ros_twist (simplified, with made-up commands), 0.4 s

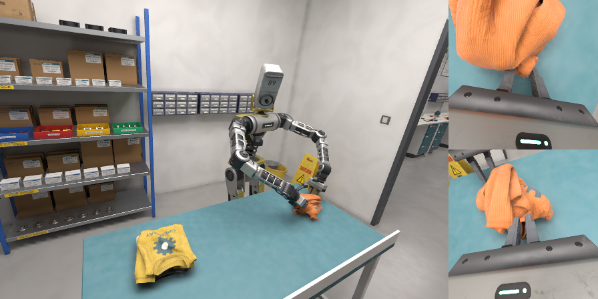R 496 -85 872, 16 75 -64, 98 -21 0, 12. L 446 116 818, -7 -33 -94, -98 20 0, 31. Base. Camera 960 -1166 1555, -69 64 -34, 66 75 8

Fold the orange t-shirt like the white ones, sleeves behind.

right_twist: {linear: {x: 0.000, y: 0.000, z: 0.000}, angular: {x: 0.00, y: 0.00, z: 0.00}}
right_gripper: {position: 0.016}
left_twist: {linear: {x: 0.000, y: 0.000, z: 0.000}, angular: {x: 0.00, y: 0.00, z: 0.00}}
left_gripper: {position: 0.024}
cmd_vel: {linear: {x: 0.000, y: 0.000}, angular: {z: 0.000}}
